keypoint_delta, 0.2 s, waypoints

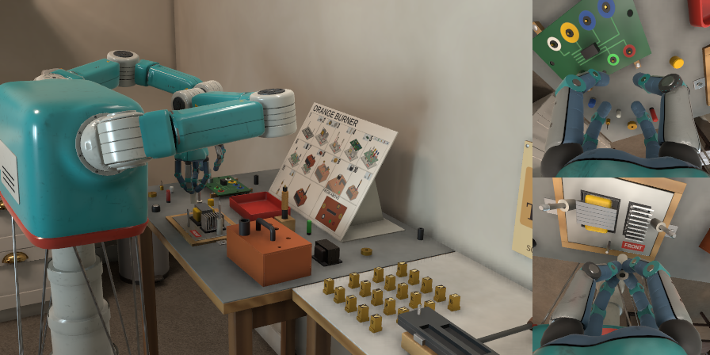R -183 517 1575, 0 100 0, -14 0 -99, 8, tips 0 -8 123, 11 0 123, 0 12 123, -10 0 123. L -166 547 1878, 0 100 -1, 68 0 -73, 43, tips 0 28 123, 28 0 123, 0 -28 123, -28 0 123. Base. Camera 638, 0 30 95, 100 0 0

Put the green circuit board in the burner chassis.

R487512513500499495501500510t499520486i474500481m497472480r529500479 L527517530493499490510499513t500500500i500500500m500500500r500500500
